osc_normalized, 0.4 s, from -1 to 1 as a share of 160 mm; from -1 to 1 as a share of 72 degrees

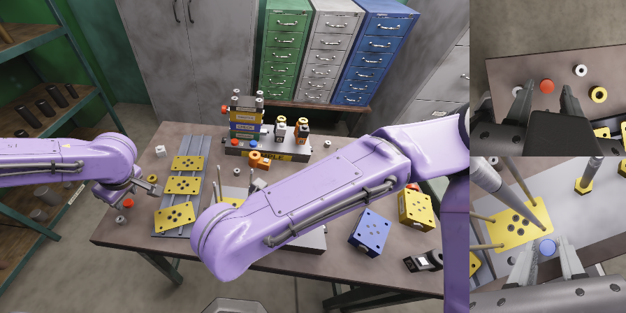R 311 -1 68, 44 -12 -89, -26 -97 0, 33. L 374 323 52, 12 34 -93, 94 -34 0, 42. Base. Camera 129 6 515, 67 5 -74, 8 -100 0

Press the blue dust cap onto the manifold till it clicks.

[0.001, 0.002, -0.005, 0.000, 0.000, 0.000, 1.00, 0.000, 0.000, 0.000, 0.000, 0.000, 0.000, 0.12, 0.000, 0.000, 0.000]
